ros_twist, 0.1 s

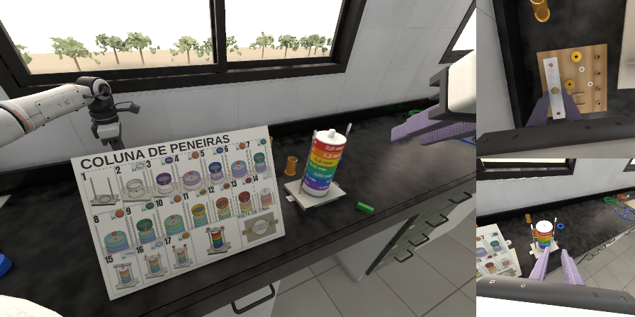R 511 -102 1227, 73 16 -67, 21 -98 0, 30. L 459 618 975, 0 0 -100, -61 -79 0, 32. Base. Head 25 34. Camera 150 38 1365, 75 35 -57, 43 -90 0

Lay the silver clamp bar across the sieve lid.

right_twist: {linear: {x: 0.000, y: 0.000, z: 0.000}, angular: {x: 0.00, y: 0.00, z: 0.00}}
right_gripper: {position: 0.030}
left_twist: {linear: {x: 0.043, y: -0.138, z: 0.170}, angular: {x: 0.01, y: -0.03, z: 0.33}}
left_gripper: {position: 0.027}
cmd_vel: {linear: {x: 0.000, y: 0.000}, angular: {z: 0.00}}
head: {pan: 0.00, tilt: 0.00}
